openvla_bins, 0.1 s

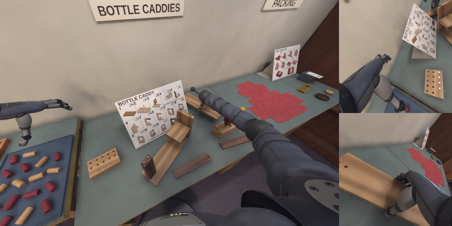R 264 -52 865, -4 57 82, 72 -55 41, 95, tips 15 -9 124, 21 101 125, 4 101 125, -12 102 121, -27 94 108. L -440 48 423, 0 68 73, -29 70 -65, 96, tips 15 37 107, 21 -130 107, 3 -130 108, -13 -131 104, -31 -125 83. Base. Head -12 47. Camera 655, 0 -68 -73

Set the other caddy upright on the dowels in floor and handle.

126 118 114 138 125 134 214 128 128 128 128 128 128 128 128 128 128 128 128 128 128 128 128 128 128 128 128 128 255 128 128 128 128 128 128 128 128 128 128 128 128 128 128 128 128 128 128 128 128
